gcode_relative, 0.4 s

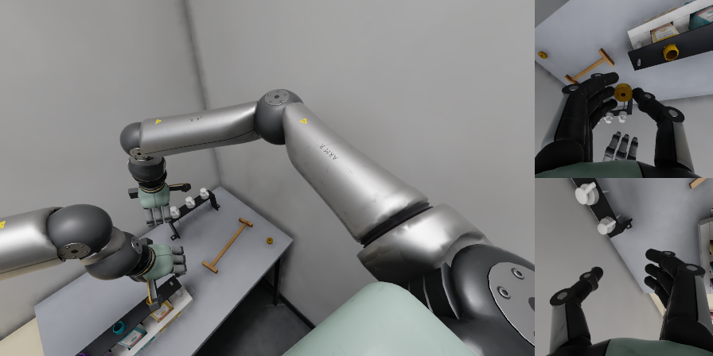R 671 41 1110, 35 16 -92, -93 14 -32, 62, tips 0 -40 145, 23 39 146, 0 39 147, -23 39 147. L 476 57 1071, 30 -14 -94, 18 98 -9, 24, tips 0 21 145, 23 -16 146, 0 -21 147, -23 -16 146. Base. Camera 131 -43 1612, 64 -39 -66, -52 -86 0

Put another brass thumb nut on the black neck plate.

T1 G91 G1 X0.0 Y-0.5 Z-0.1 A0.0 B0.0 C0.0 S62.5
T2 G91 G1 X0.0 Y-0.6 Z0.0 A0.0 B0.0 C0.0 S7.9
T2 M100 (thumb) 0.0 -1.3 -0.5
T2 M100 (index) 0.0 1.1 0.0
T2 M100 (middle) 0.0 1.3 -0.6
M100 (base) -61.6 -5.4 -12.2
